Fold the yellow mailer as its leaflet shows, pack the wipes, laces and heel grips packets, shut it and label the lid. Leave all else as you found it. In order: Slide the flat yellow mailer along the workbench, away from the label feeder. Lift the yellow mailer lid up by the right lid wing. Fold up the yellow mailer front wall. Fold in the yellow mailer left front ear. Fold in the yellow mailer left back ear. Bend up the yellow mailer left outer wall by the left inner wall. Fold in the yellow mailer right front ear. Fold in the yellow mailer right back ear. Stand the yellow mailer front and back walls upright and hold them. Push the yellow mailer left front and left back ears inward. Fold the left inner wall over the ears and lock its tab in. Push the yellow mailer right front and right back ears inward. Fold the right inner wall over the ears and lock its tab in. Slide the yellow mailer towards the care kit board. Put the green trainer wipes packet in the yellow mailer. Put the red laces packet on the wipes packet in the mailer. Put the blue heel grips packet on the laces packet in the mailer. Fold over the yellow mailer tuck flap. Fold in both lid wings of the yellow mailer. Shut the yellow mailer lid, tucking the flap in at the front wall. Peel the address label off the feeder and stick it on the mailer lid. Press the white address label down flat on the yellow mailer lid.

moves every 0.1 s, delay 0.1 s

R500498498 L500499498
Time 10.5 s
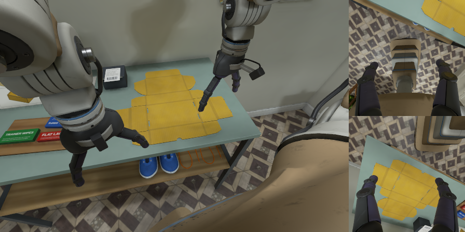C549 R534578339500600500419500441126t500426646i500574647e580484317 L467577287500600500581500559126t500575646i500426647e427500252 E464549

E510500
E535501
E568502
E597503
E611504
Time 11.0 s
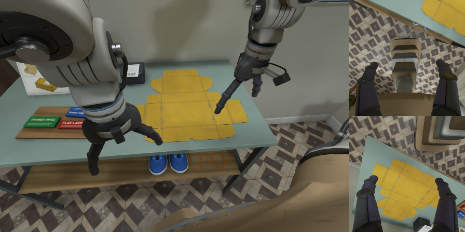C549 R552578331500600500410500456126t500426646i500574647e594484302 L477577291500600500590500544126t500575646i500426647e432500264 E474549

R499499499 E604504
E578503
hold
hold
hold
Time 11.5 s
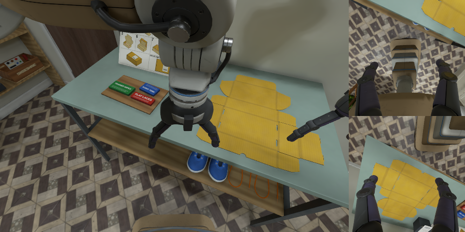C550 R590578300500600500400500499126t500426646i500574647e616483255 L505577295500600500600500502126t500575646i500426647e453500290 E499550

hold
hold
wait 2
B500499497
B502494486
B504487471
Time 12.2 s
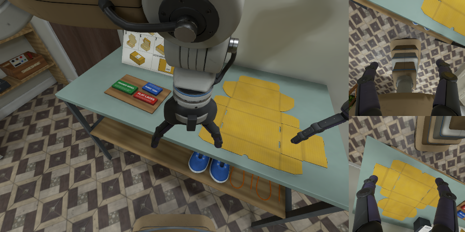C550 R591578298500600500400500500126t500426646i500574647e616483254 L506577295500600500600500500126t500575646i500426647e454500290 E500550

B505480456
B506474443
B507471435
B507469431
B507469431
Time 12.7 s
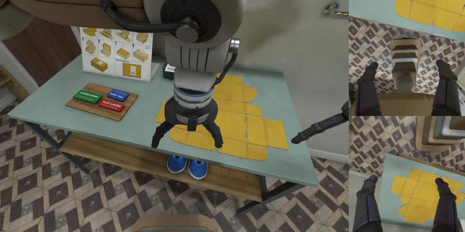C550 R591578298500600500400500500126t500426646i500574647e614484256 L506577295500600500600500500126t500575646i500426647e451500288 E500550

B507471435
B506473441
B505479455
B504486468
B502494485
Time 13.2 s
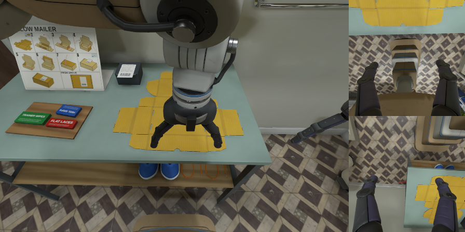C550 R591578298499600500400499500126t500426646i500574647e614483255 L506577295499600500600501500126t500575646i500426647e451500290 E500550

hold
hold
hold
L501499499
hold
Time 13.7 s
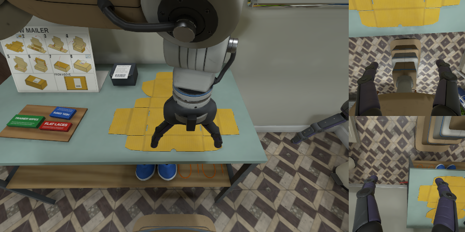C550 R591578298500600500400500500126t500426646i500574647e616483254 L506577295500600500600500500126t500575646i500426647e454500290 E500550

hold
hold
R509504509510501503500t500505500i500495500 L495506513499489495500t500499501i500502501e485502507
R520510519519502506500t500511500i500489500 L492512527498478489500t500492503i500513504e469503512
R524513523523502507500t500512500i500489500 L490515533497473488500t500496500i500505500e464506513
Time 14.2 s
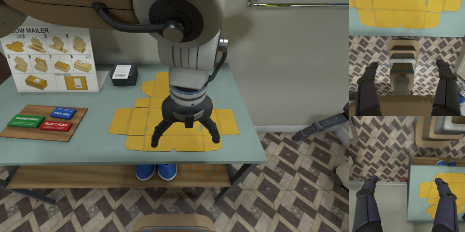C550 R594579302496600509400496501126t500428646i500571647e619485252 L506579299505600499599495511126t500574646i500427647e452500291 E500550

R523513523524502507500t500510500i500489500 L489514532496473489500t500491499i500508499e467513514
R521511521522502506500t500507500i500489500 L489513528496475490500t500495501i500507502e471517514
R518510519520502505500t500505500i500489500e526554474 L490512524497478491500t500499499i500500499e475518511
R516511518518502504500t500505500i500489500e516542476 L489511523498479492500t500499499i500502499e478518509
R514511518518502504500t500506500i500489500e506520478 L489510522498479493500i500498497e480518508
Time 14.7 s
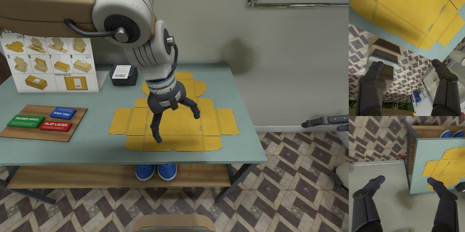C550 R605586315485588546401483500094t500443646i500553647e638511236 L501587315523597499582481555112t500566647i500437649e434506298 E500550

R515511519518502504500t500507500i500489500e502505481 L489509521497479494500t500495499i500502498
R515513523520502505500t500508500i500489500 L488511523497476493500i500503500
R512515529521503506500t500508500i500489500 L487512526497474493500t500494500i500505500
R500516531517503504500t500508500i500495500 L485512528497472493500t500497500i500505500
R484516531510502502500t500508500i500495500 L483512528497471493500t500495500i500507500
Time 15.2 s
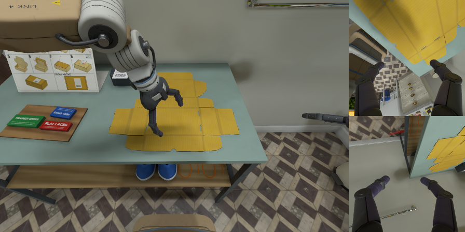C550 R612594329480566572403474497068t500454646i500538647e641520229 L495593329534594506547477585102t500559646i500441647e424516302 E500550

R471512528504501500500t500508500i500496500 L482512527497472493500t500492500i500505500
R464511526500500498500i500498500 L481512527497471494500t500491500i500507500
R463509523497500498500t500510498i500483496 L482511526498471494500t500492500
R463509523496500498500t500505500i500499500 L481511526498471494500t500494500i500507500
R463509523496501498500t500503500i500501500 L481511525498472494500t500495500
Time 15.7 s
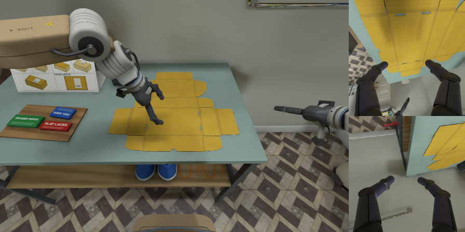C550 R596601344480564574403475496046t500466646i500528646e641544243 L486600344538590521494480598083t500549646i500449647e415526302 E500550

R463508523496501498500 L480511525498472494500t500494500i500507500
R463509523496500497500e473525546 L480511524498471493500t500494500
R462509523496500497500e470519545 L479511524498470493500t500493500i500507500
R463508523496500498500 L479510523498472493500t500496500
R463509523496500498500 L479510523499472493500t500496500i500505500
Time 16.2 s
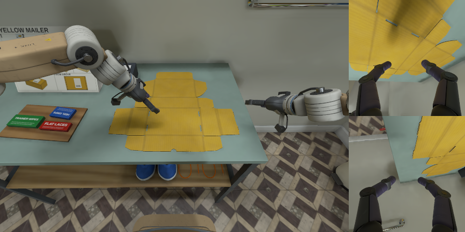C550 R577607356483570569402479498049t500467646i500533647e628560266 L476606359534587536443489581065t500540646i500458647e410534301 E500550

R463509523496500498500 L479510522499471493500t500495500i500505500
R463509522496500498500 L479510521500471492500i500505500
R463509522496500498500 L478511520500471491500i500505500
R464509522497501498500 L478510519500472491500t500494499i500509499
R466508521497501498500 L481509517501474492500t500488498i500517497
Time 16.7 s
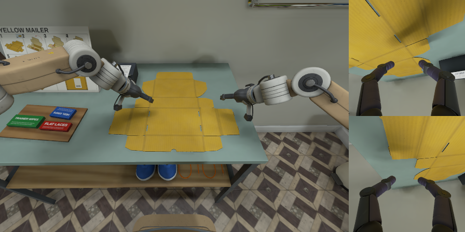C550 R557613369485576563402482499050t500467646i500533647e609565284 L464613371524584549408502540053t500534646i500465647e409542300 E500550

R469507520497500498500 L483509515502476492500t500501500i500501500
R473506517498500498500 L485508513502479493500t500504501e505510500
R477505514498500499500 L487506511502482494500e505507500
R486503508 L492503506501489496500
R494500502 L497500501501495498500
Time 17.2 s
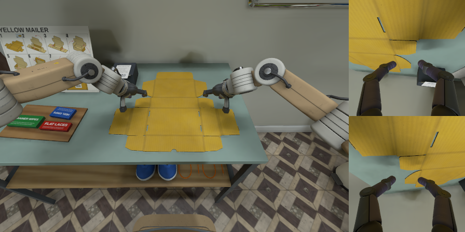C550 R543617379487580559401485500050t500467646i500533647e590563295 L456618379513581558401515502049t500533646i500468646e410548299 E500550

hold
L500498498
hold
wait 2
R501497498 L501497498
hold
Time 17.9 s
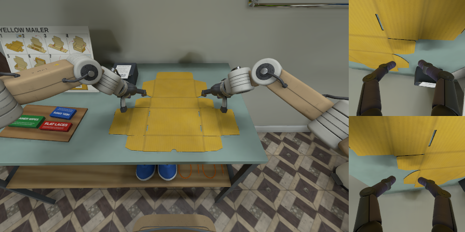C550 R542618379488580559401484500050t500467646i500533647e588563295 L456618380513580559401516500050t500534646i500467646e409548299 E500550

L501497498
hold
hold
R500508496 L500508496
R501517495 L501517495
R501519495500501500500 L501520495
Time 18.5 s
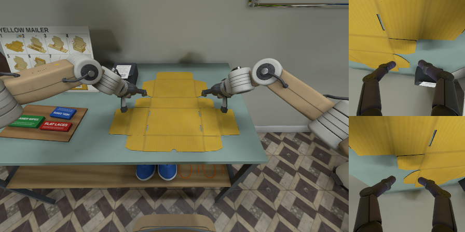C550 R542619379488580559401484500050t500467646i500533647e588564295 L456619379513580559401516500050t500534646i500467646e409549299 E500550

R500515497 L501515497500501500500
R500512497 L499512497
R500507498 L499506498
R500503498 L500503498
L500500498
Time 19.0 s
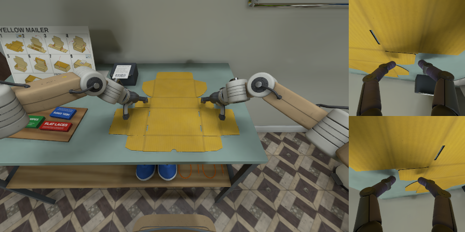C550 R542627378488580559401485501050t500467646i500533647e588567293 L456627378513580558401516501050t500534646i500467646e410554298 E500550

R500498498
hold
hold
R500500499 L500500499
R500503499 L500503499
R500504499500499500500 L500504498
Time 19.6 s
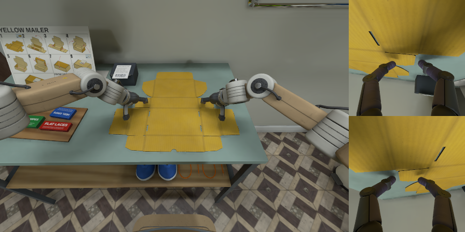C550 R542628378488580559401484501050t500467646i500533647e588568293 L456628378513580558401516501050t500534646i500467646e410554298 E500550

R500504498 L500504498501499500500
R500498498500500500500 L500498499500500500500
hold
Rt500499500 Lt500501500
hold
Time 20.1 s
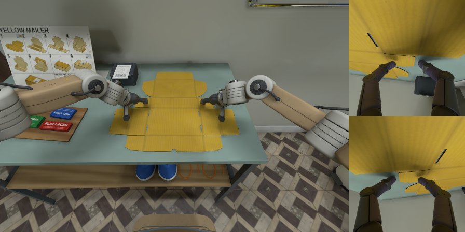C550 R542629378488580559401485500049t500467646i500533647e588568293 L456629378513580558401515501050t500533646i500467646e411555298 E500550

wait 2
R501498499 L501499498
R501499499
R501500499 L500500498
R500501498
R500501497 L500500497
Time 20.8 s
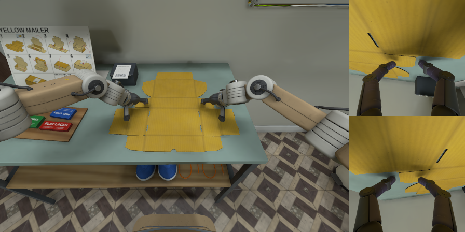C550 R543629378488580559401485501050t500467646i500533647e588568293 L456629378513580559401515501050t500534646i500467646e411555298 E500550

R500501494 L500500494
R500500490 L500501490500499500500
R500500489 L500500489
R501500487 L500500486
R501500479 L500500479500500499500
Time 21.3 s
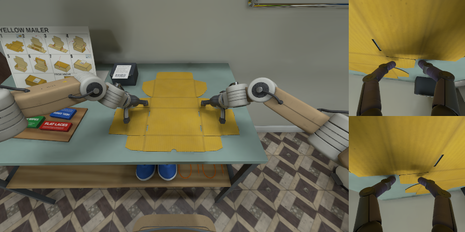C550 R543629375488580559401485500049t500467646i500533647e590569292 L457629375512580559401515500050t500533646i500467646e409555297 E500550

R500501472 L500501471
R501501469 L500501467
R501500469500499501500 L500501468500499500500t500501501
R500500469 L500501468
R500501470 L500500468
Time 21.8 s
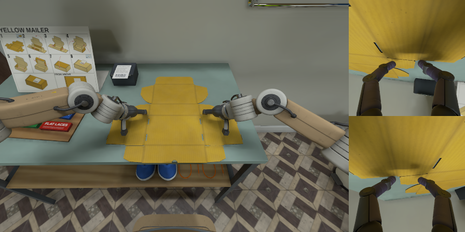C550 R543629361487579560401484500049t500467646i500533647e597574286 L457629361512579560401515500049t500533646i500467646e401557294 E500550

R500501470499500500500t500499501 L500501469
R500501469 L500501469
R500500469 L500501468
R500501470t500498500 L500501469499499499500
R501501475 L500501474
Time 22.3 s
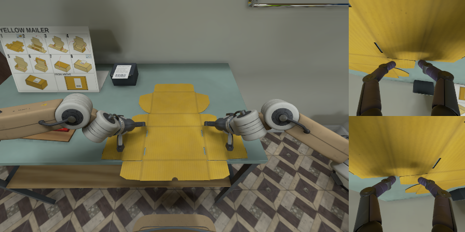C550 R543629346487579559401485499050t500467646i500533647e602577280 L457629345512579560401515500049t500533646i500467646e395560290 E500550

R501501480 L500501480t500502500
R500500485 L500501485
R500500489 L500500488499500500500
Lt500502500
hold
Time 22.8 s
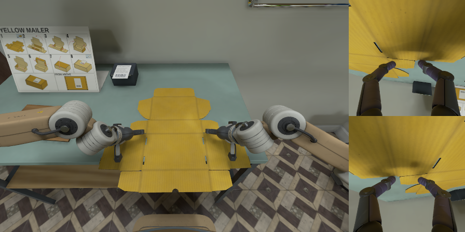C550 R543629338487580559401484499050t500467646i500533647e604579278 L457629337512579560401515499050t500533646i500467646e394562289 E500550

R500500498 Lt500502500
hold
R500495498 L501495498
R499479499500499501500t500498501e496487514 L501479499
R498462501t500499500e497461532 L501463501e507476513
R499455502t500501500e501434542 L500456502t500499500e508463517
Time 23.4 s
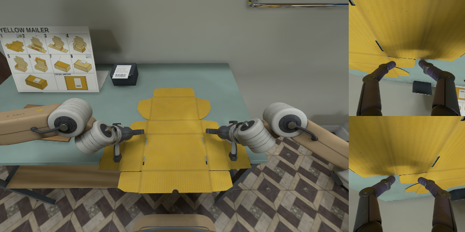C550 R543626338486580559401484499051t500465646i500533647e604578280 L457626337512579559401516499051t500535646i500467646e394560290 E500550

R502461502499501499500e501433533 L499461502e507462515
R503477500e500460517 L499477500e505475508
hold
L500498499
hold
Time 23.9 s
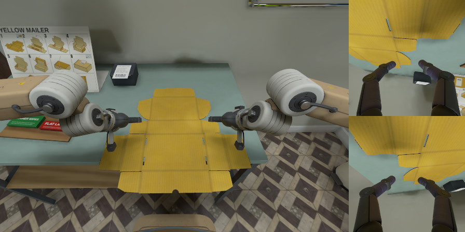C550 R543611339487580559401484499050t500466646i500533647e604554292 L457611337512579559401516499050t500534646i500467646e397546295 E500550

hold
hold
hold
R499498499
hold
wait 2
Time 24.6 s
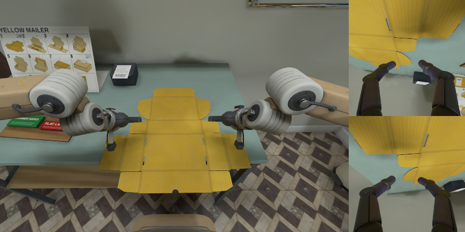C550 R543611339487580559401484499050t500466646i500533647e604554293 L457611338512580559401516499050t500534646i500467646e397546295 E500550

R500502498e500504500 L500502498e500512499
R500510498e500511500 L500510498e501529497
R500517499e500517501 L500517499e501535498
R500517499e500518501 L500517500e501526500
R500513499e500515501 L500513499e501517501
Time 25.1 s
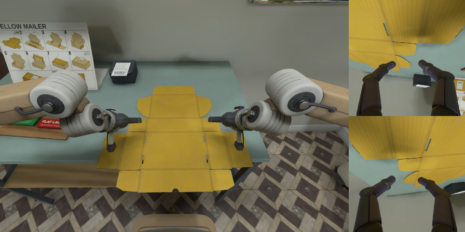C550 R543611338487580559401484499050t500466646i500533647e604553292 L457611337512580559401516499050t500534646i500467646e397550294 E500550

hold
hold
hold
hold
hold
L500499499 B499500500
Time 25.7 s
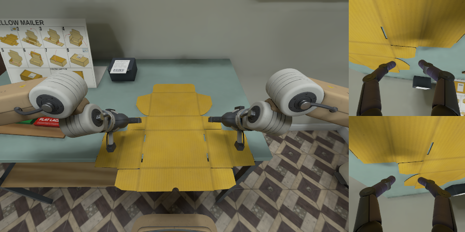C550 R543611338487580559401484499050t500466646i500533647e604554293 L457611337512580559401516499050t500534646i500467646e397551294 E500550

B490500501
B476499503
B467499505
B468499505
B478499503
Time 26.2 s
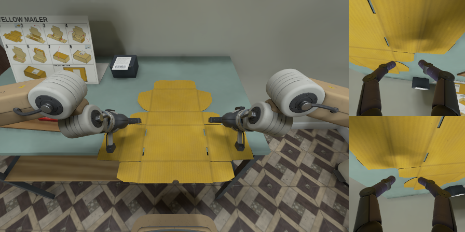C550 R543611337487580559401484499050t500466646i500533647e604554292 L457611336512580559401516499050t500534646i500467646e397551293 E500550

hold
hold
hold
hold
hold
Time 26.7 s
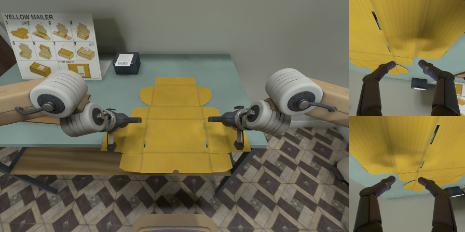C550 R543611338487580558401484499050t500466646i500533647e604554292 L457611337512580559401516499050t500534646i500467646e397551293 E500550

hold
hold
R498492509499501510500e518497490 L512491493499498490500t500499500i500501500e491496498
R496486520499502520500e532498480 L524485485498497479500t500495499i500507499e484490494
R499482529499500525500e535503474 L531484478495497477500t500499500i500501500e486487495
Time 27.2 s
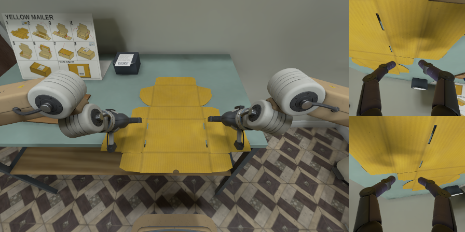C550 R542610339483580558402479500050t500466646i500533647e607553291 L459610336516579559402521497050t500534646i500467646e396550293 E500550

R503483534500497526500 L533488473491497478500t500493499i500510499e493493497
R507487538501495526500 L534492469487497481500t500500501i500500501
R510493536502493525500 L532498467485497486500t500495499i500507499
R512497532503492525500 L531503465485497490500t500500501i500498501
R513500528504492525500 L530506464484496493500t500499500e524498513
